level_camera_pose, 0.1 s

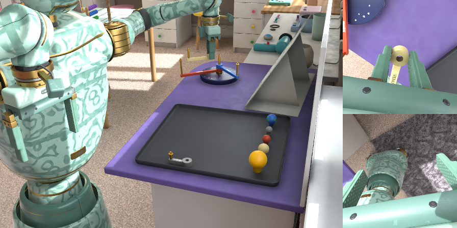R -251 376 633, 0 100 0, -60 0 -80, 110. L 127 514 1452, 0 100 -2, 17 -2 -99, 27. Base. Camera 671, -2 47 88, 100 5 0
R437594408500600500440500420110 L532628613500600498517498401027 B500500500

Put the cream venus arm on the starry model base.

L536628627500600499534499406017
